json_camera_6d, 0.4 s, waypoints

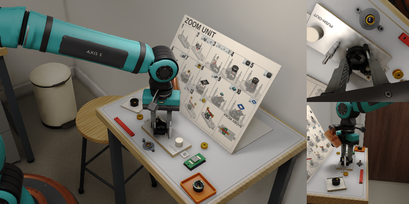R 25 69 1155, 1 78 62, -100 -5 7, 35. Camera 814, -1 -79 -62
{"arm": {"position": [0.025, 0.069, 1.155], "rotation": [-0.086, 0.620, -0.780, -0.996, -0.047, 0.072], "gripper": 0.035}}

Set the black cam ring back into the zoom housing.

{"arm": {"position": [0.025, 0.064, 1.152], "rotation": [-0.086, 0.620, -0.780, -0.996, -0.047, 0.072], "gripper": 0.050}}
